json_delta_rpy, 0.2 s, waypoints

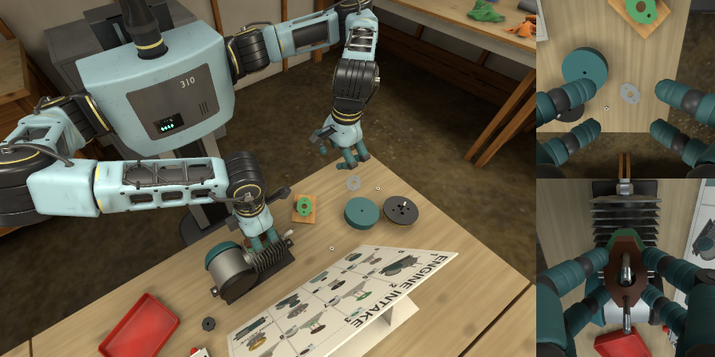R 446 5 156, 0 0 -100, 100 -1 0, 24, tips 19 -20 130, 19 20 130, -19 21 130, -19 -21 130. L 409 265 215, 0 -1 -100, -100 0 0, 40, tips 18 28 112, 19 -28 112, -19 -28 112, -19 28 112. Base. Camera 706 -87 723, -54 28 -79, 54 84 -7

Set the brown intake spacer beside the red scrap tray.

{"right": {"position": {"x": -0.1, "y": 0.1, "z": 28.1}, "rotation": {"roll": 0.0, "pitch": 0.3, "yaw": 0.1}, "grip": 0.08, "thumb": {"thumb_x": -0.3, "thumb_y": 12.8, "thumb_z": -4.3}, "index": {"index_x": 0.0, "index_y": -22.7, "index_z": -9.5}, "middle": {"middle_x": 0.0, "middle_y": -22.6, "middle_z": -8.7}, "ring": {"ring_x": 0.0, "ring_y": 21.8, "ring_z": -8.6}}, "left": {"position": {"x": 0.0, "y": 1.0, "z": 0.1}, "rotation": {"roll": 0.0, "pitch": 0.0, "yaw": 0.7}, "grip": 0.35, "thumb": {"thumb_x": 0.0, "thumb_y": -0.1, "thumb_z": -0.1}, "index": {"index_x": 0.0, "index_y": 0.5, "index_z": -0.5}, "middle": {"middle_x": 0.0, "middle_y": -0.1, "middle_z": 0.1}, "ring": {"ring_x": 0.0, "ring_y": 0.1, "ring_z": 0.1}}, "base": {"forward": 0.6, "left": 0.1, "turn_left": 0.0}}
